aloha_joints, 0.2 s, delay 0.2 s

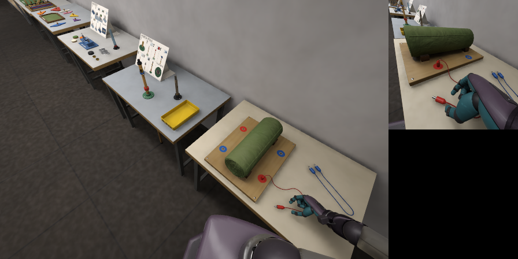R joints 87 73 36 106 14 24 -89, 358 -183 63, -10 42 -90, 97 24 0, 16, tips 15 25 124, 15 68 125, 6 43 74, -10 40 66, -21 39 60. Torso joints 796. Base. Camera 11 179 895, 58 23 -79, 36 -93 0
[1.519, 1.275, 0.623, 1.858, 0.251, 0.426, -1.546, 0.16, 0.015, 0.025, 0.124, 0.015, 0.068, 0.125, 0.006, 0.043, 0.074, -0.010, 0.040, 0.066, -0.021, 0.039, 0.060, 0.796, 0.000, 0.000, 0.000]

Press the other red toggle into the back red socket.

[1.435, 1.473, 0.533, 1.620, 0.310, 0.721, -1.475, 0.16, 0.015, 0.025, 0.124, 0.015, 0.068, 0.125, 0.006, 0.044, 0.074, -0.010, 0.040, 0.066, -0.021, 0.039, 0.060, 0.796, 0.000, 0.000, 0.000]
